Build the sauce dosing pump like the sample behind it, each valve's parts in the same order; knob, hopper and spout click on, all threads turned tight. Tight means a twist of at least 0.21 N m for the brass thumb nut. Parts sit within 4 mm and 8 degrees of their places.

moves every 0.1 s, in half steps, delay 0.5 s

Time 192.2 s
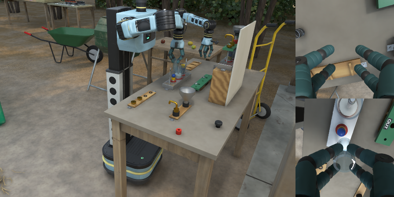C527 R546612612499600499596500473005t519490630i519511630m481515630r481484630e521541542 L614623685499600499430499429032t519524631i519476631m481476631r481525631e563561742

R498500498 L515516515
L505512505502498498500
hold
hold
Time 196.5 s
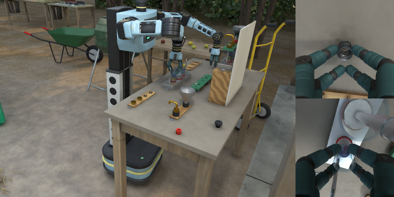C527 R546631616498600497597502477012t519485630i519513630m481517631r481483631e528550548 L636646704500600500460500408018t519517631i519483631m481494628r481509628e570566735

R495406454500520498500t499500500i500499500m500499500r500500501 L391438396500556502500
R493414416500530500500t500503499i500496499m500495499r500504499 L391436396500558502500i500514495m500502499r500498499
R491444377500540500500t500501500i500499500m500499500r500502500 L391438396500562502500
R490476353500548500500t500502500i500496499m500496499r500504499 L390438394498564502500
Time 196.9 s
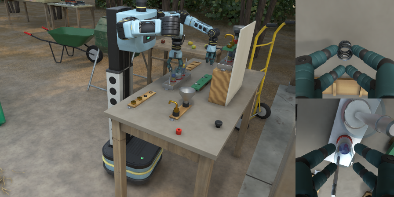C527 R546627616499600497597500477026t519479631i519522631m481521631r481479631e527549547 L623637691501600500446501416018t519517631i519483631m481494628r481508628e566563739

R488502345500554500500t500505499i500492498m500493498r500508498 L391440396500566502500e541478451
R488516343500558500500t500501500i500499500m500499500r500501500 L391438396500568502500e550472437
R488524343500560500500t500499501i500502501m500503501r500498501 L391438398500566502500e555468419
R488526341500564500500 L391438398501566504500e556466405
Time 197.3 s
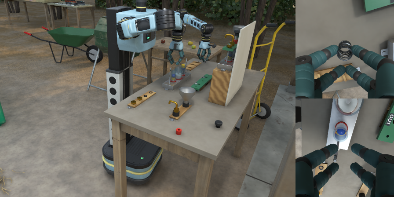C527 R546612607500600497594499465018t518483630i519517630m481516630r481483631e520540540 L604626673501600501421501438018t519517630i519483631m481494627r481508628e566561740

R488526341500566500500i500503501 L391440398501564504500
R490524341498568500500 L391440396500562502500
R490526341498570500500e415528485 L388448394498558502500
R488526341498570500500 L389466396498554502500
